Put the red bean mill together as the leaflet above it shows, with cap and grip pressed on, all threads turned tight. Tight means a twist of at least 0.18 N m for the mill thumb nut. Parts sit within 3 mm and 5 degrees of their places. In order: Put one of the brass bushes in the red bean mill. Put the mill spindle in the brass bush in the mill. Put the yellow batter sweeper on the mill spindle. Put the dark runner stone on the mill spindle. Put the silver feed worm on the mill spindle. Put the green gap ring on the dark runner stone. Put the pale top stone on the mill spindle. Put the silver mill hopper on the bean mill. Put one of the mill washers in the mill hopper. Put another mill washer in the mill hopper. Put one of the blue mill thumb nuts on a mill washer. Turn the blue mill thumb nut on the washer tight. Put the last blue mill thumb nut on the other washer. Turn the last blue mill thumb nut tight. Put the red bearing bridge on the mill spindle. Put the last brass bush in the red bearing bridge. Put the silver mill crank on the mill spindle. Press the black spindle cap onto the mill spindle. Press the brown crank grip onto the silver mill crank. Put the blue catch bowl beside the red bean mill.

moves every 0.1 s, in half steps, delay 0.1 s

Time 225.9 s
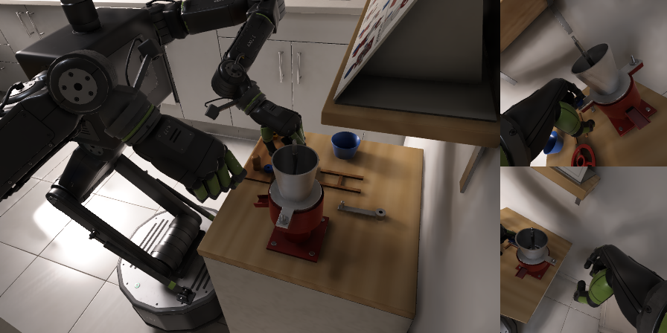C543 R476590344506598517593500464016t517525606i517568608m506544574r490540566l478539560e386577319 L507629398521596482418527549031t515483624i516418626m507456574r490460566l479461559e501574491

L518500540i498509499
L530500527500498500500i499501500
L531500505i500496500
L527498487
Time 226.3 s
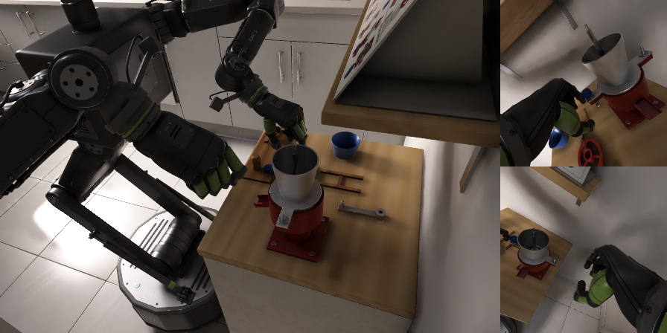C543 R476590345506598516593500464016t517525606i517568608m506544574r490540566l478539560e387577319 L510629405522596483417528548025t515483624i515428625m507456574r490460566l479461559e502574498

L514498473i500496500
L501496468i500495501
L484496468i501495501
L468496476e497496473
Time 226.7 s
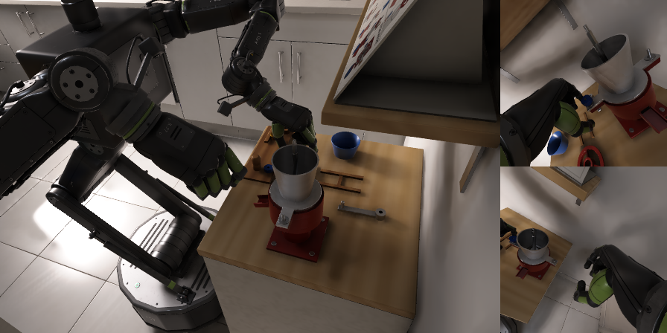C543 R476590345506598517593500464016t517525606i517568608m506544574r490540566l478539560e387577319 L514630400522596483417527548029t515483624i514421625m507456574r490460566l479461559e502575495

L462498494i502503500e497494483
L463498513i502507500e500498500
L473496530i501511500e501498516
L491498540i500514499e503500530
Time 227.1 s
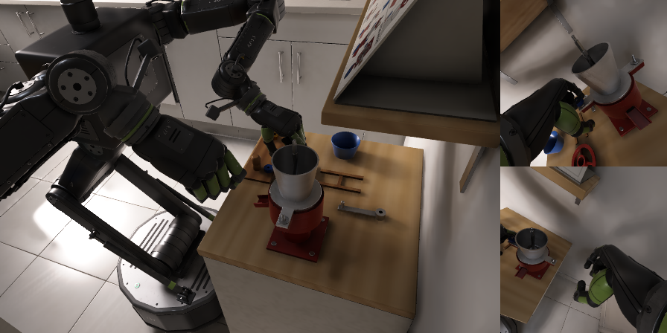C543 R475590344506598517593500464016t517525606i517568608m506544574r490540566l478539560e386577319 L507630398521596483417527549032t515483624i517415626m507456574r490460566l479461559e501574491

L514498542i498513499e502498534
L532502534i497508499e502498528
L534500508i498500500
L528498488i499496500
